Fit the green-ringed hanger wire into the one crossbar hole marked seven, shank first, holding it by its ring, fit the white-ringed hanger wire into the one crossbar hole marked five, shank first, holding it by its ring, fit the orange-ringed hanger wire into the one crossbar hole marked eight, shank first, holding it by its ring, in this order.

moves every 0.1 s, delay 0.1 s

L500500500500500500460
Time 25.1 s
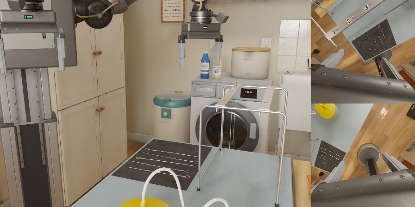C514 R431526420500600500408500461110e374422431 L533532484500600500408500462110e526438542

L503500500498503500460
L509501500495508500460
L516501499491512500460
L520501499489515500460
L521501499488516500461
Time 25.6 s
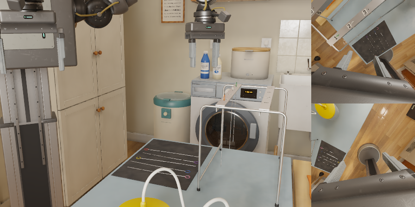C514 R431526420500600500408500461110e374422431 L538532484500600492404497473055e527441546

L521501499489517500500
L520500499489517500500
L520500498488517500500
L520500498488516500500
L521501499488516500500
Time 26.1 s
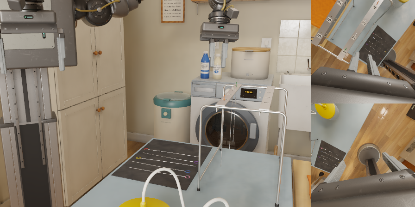C514 R431526420500600500408500461110e374422431 L548532484494596473400494502024e529452559

L521500500488517500500
L520500500488517500500
L519501499489516499500
L518503499489516499500
L514507500492512500500
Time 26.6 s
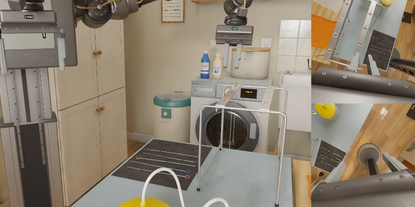C514 R431526420500600500408500461110e374422431 L558533484484589458405498531024e530459564

L509511500
L504510500499501500500
hold
L500500500
hold
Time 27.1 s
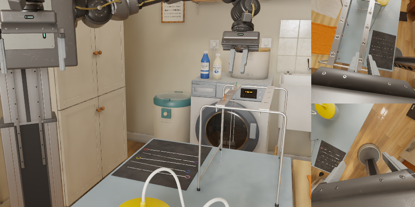C514 R432526420500600500408500461110e374422431 L561536484481587454408500538024e532463563

hold
L501509499
L502518498
L502520499
L501515500
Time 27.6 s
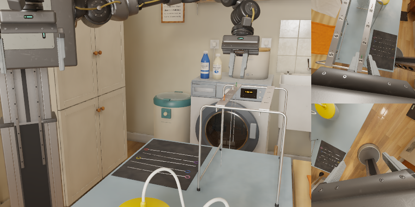C514 R431526420500600500408500461110e374422431 L562541483481587454408500538024e533465562

L499511500
L499509500
L500505500
hold
hold
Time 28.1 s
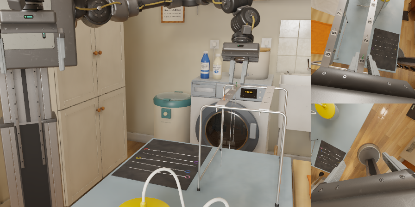C514 R431526420500600500408500461110e374422431 L562545483481587454408500538024e534469562

L499500500500500500476
L499500500
hold
hold
hold
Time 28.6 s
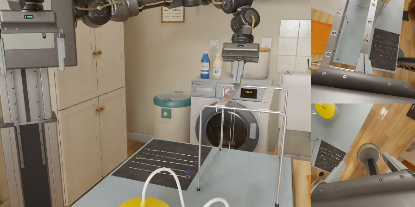C514 R431526420500600500408500461110e374422431 L562545483481587454408500538001e534469562

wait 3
L499492500
L499483499
L500468499
L499458499
L499452500
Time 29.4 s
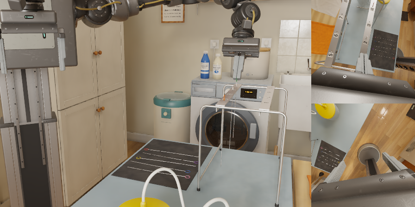C514 R432526420500600500408500461110e374422431 L562539483481587454408500538000e533465562

L499452500
L499452500
L500452500
L500451500
L500451500
